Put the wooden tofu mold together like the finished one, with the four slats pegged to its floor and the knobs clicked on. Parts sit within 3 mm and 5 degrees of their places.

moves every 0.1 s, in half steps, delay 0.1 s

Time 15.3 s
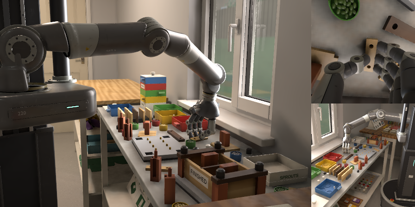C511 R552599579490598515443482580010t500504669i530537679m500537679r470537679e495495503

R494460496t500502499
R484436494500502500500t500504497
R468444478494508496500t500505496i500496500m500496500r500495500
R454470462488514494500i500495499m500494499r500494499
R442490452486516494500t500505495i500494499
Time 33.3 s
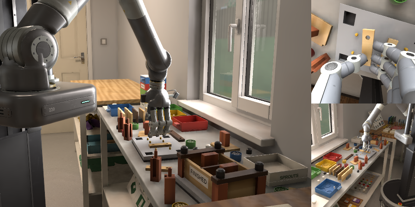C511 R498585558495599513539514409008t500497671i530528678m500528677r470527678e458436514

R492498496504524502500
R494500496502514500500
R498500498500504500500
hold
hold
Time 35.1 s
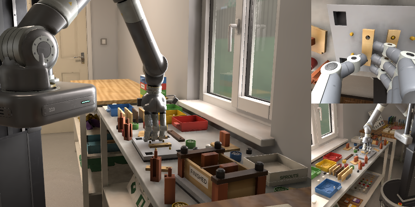C511 R497589557496599513522514404008t500497671i530528678m500528677r470527678e457437516

R500506500
R500508500
R500508500
R500508500
R500510500
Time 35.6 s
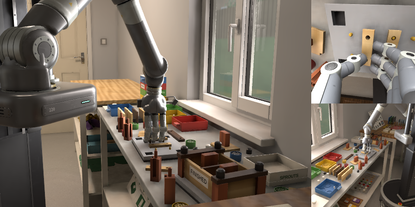C511 R497591557496599511522512403008t500497671i530528678m500528677r470527678e457439518

R500508500
hold
R500500500r500502500
Rt500507495r500503500
Rr500503500
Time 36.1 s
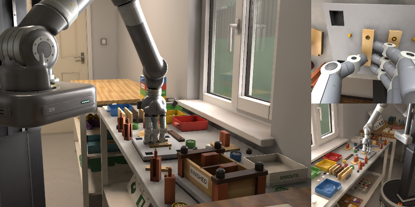C511 R497592557496599511522512403008t500497671i530528678m500528677r470528678e457440519

Rt500506495
Rr500499500
Rt500506495
Rt500500501i500506500m500506500r500502500
Ri500509500m500509500
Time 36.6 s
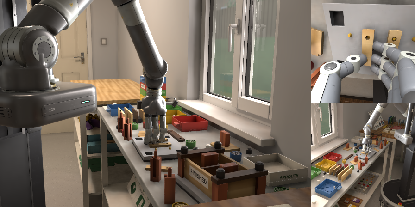C511 R497592557496599511522512403009t500496670i530528678m500528677r470530678e457440519

Rt500500501i500509500m500509500
Ri500509500m500503500
Rm500498500
Rt500500499i500503501m500496500
Ri500498502
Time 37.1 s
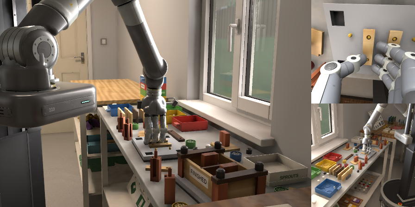C511 R497592557496599511523512403017t500496671i530537677m500536678r470532678e457439519

Ri500494502m500498500
Ri500494502
R498502502i500492501
Ri500491499
Ri500493498
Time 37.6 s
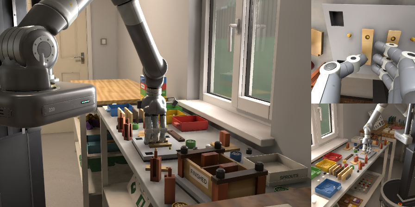C511 R497592557496599511522512403013t500496670i530532679m500533677r470532678e457439519

Ri500499498
Ri500505498
Ri500506498
Ri500507499
Ri500502501
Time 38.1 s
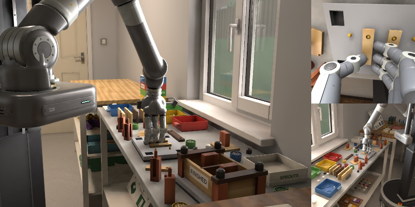C511 R496592557496599511522512403013t500497670i530532677m500533677r470532678e457439519

Ri500499501
hold
hold
R498500506
R498498510
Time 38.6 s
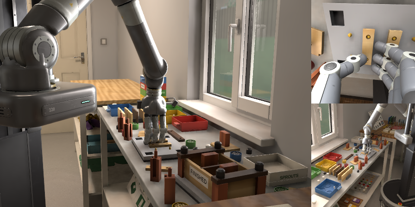C511 R496592557496599511522512403013t500497670i530533678m500533677r470532678e457439519

hold
R498494504i500499501
R498486502i500497501m500497500
R498480500i500496501m500495500
R500472500m500497500
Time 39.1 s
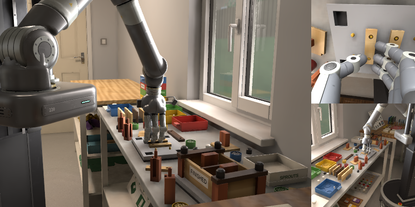C511 R496591559496599511522512403013t500497670i530533679m500533678r470533678e456439519

R500470500i500500499m500500501
R500480500m500502500
Ri500502499m500502500
R502498500
hold
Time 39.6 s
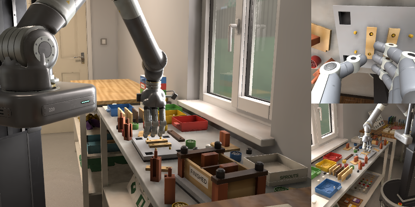C511 R496585559496599511522512403012t500497670i530531678m500532678r470533678e453436517

hold
hold
hold
R500500498
hold
hold
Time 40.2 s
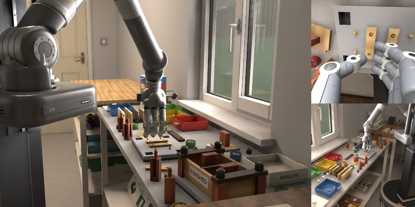C511 R496585559496599511522512403012t500497670i530532678m500532678r470533678e453436517

hold
R500500500t500510494i500513501m500512501r500512501
hold
Rt500509495i500512500m500512500r500511500
Ri500511499m500511499r500510499
Rm500509499r500509499
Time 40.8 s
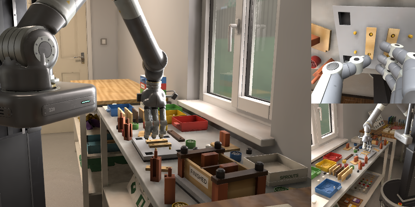C511 R496585559496599511522512403016t500506664i530545678m500545679r470545679e453436517

hold
Rm500503500
hold
hold
R506504482498504500500
R510508460494508498500
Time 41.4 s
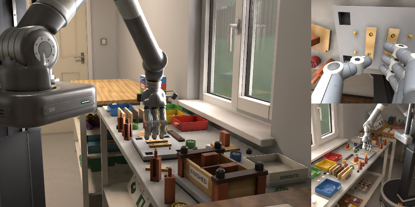C511 R496585559496599511522512403022t500507664i530552678m500552678r470552678e453436517

R516512436490514498500
R518514418486518498500
R519516402484520498500
R517516394482522498500
R515514392482524498500
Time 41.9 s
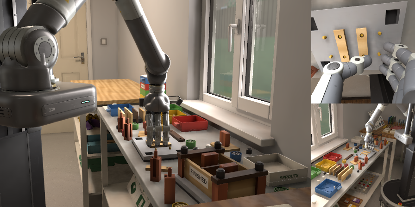C511 R501589540498600502509502400022t500507664i530552678m500552678r470552678e454436517

R511514394482524498500
R509512400482522498500
R504510410484518500500
R502506432488514500500
R500504454492510500500
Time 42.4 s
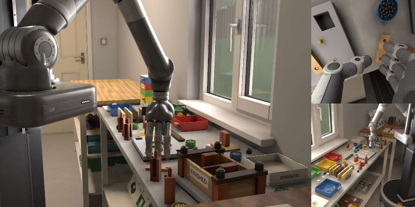C511 R503592512498599487488487402022t500507664i530552678m500552678r470552678e456438518

R500502478
hold
hold
hold
R500512500
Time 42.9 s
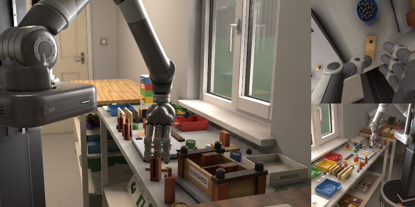C511 R504593505497599484484483403022t500507664i530552678m500552678r470552678e457438518

R502524500
R502530500
R502528502
R500524500500500500500
R500518500
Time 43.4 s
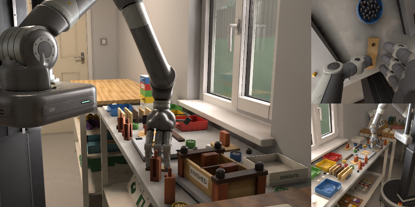C511 R504599506497599483484483403022t500507664i530552678m500552678r470552678e460443520

R498510500
R500502500500500500500
hold
R500500500
Ri500489500m500488500r500488500
